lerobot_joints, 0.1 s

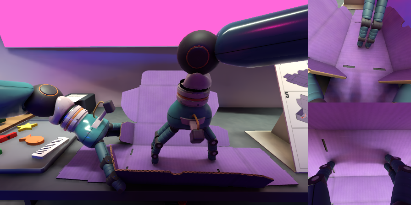R joints 85 41 -79 93 71 -75 -18, 510 -70 19, 19 2 -98, -1 100 2, 120, tips 0 -70 146, 12 67 147, -12 68 147. L joints 64 48 -65 78 123 -47 15, 520 51 11, 2 -80 -60, -100 -1 -2, 126, tips 0 102 125, 12 -104 127, -12 -102 129. Torso joints 470. Base. Head 0 17. Camera 200 1 246, 96 0 -30, 0 -100 0
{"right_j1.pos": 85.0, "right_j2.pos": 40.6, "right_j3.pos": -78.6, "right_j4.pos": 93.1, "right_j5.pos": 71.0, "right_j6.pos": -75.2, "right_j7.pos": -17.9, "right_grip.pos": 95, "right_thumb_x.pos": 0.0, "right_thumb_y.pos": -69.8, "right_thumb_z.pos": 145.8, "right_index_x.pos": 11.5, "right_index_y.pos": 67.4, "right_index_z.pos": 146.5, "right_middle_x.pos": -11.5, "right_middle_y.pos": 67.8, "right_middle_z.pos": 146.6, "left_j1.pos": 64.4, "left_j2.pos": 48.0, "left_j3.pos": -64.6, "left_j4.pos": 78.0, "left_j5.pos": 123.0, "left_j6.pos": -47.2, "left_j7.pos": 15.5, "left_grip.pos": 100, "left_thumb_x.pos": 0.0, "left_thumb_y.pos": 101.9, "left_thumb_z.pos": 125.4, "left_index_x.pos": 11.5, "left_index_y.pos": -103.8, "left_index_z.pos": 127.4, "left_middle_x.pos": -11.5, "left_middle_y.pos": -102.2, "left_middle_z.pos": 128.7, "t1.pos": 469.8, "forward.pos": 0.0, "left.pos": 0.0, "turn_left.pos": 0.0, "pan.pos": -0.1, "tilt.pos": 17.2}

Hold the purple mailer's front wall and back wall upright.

{"right_j1.pos": 84.2, "right_j2.pos": 40.5, "right_j3.pos": -79.3, "right_j4.pos": 93.0, "right_j5.pos": 70.5, "right_j6.pos": -74.8, "right_j7.pos": -17.6, "right_grip.pos": 84, "right_thumb_x.pos": 0.0, "right_thumb_y.pos": -61.8, "right_thumb_z.pos": 147.8, "right_index_x.pos": 11.5, "right_index_y.pos": 54.3, "right_index_z.pos": 149.6, "right_middle_x.pos": -11.5, "right_middle_y.pos": 67.9, "right_middle_z.pos": 147.2, "left_j1.pos": 64.5, "left_j2.pos": 47.6, "left_j3.pos": -63.9, "left_j4.pos": 77.5, "left_j5.pos": 124.1, "left_j6.pos": -48.4, "left_j7.pos": 15.1, "left_grip.pos": 100, "left_thumb_x.pos": 0.0, "left_thumb_y.pos": 102.2, "left_thumb_z.pos": 125.2, "left_index_x.pos": 11.5, "left_index_y.pos": -102.6, "left_index_z.pos": 128.8, "left_middle_x.pos": -11.5, "left_middle_y.pos": -89.2, "left_middle_z.pos": 136.7, "t1.pos": 468.9, "forward.pos": 0.0, "left.pos": 0.0, "turn_left.pos": 0.0, "pan.pos": -0.1, "tilt.pos": 17.2}
